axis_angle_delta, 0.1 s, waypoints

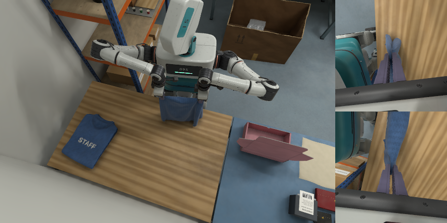R 273 -113 327, -3 0 -100, 100 0 -3, 7. L 270 115 328, -2 0 -100, 100 1 -2, 8. Base. Camera 835 65 1397, -40 -11 -91, -14 99 -6

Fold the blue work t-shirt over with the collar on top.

right position: 1.6 -0.1 -1.2; rotation: 0.08 0.99 -0.06 1.0; gripper: 0.8
left position: 1.6 -0.1 -1.2; rotation: 0.11 0.99 -0.11 1.5
base: 0.0 0.0 0.0
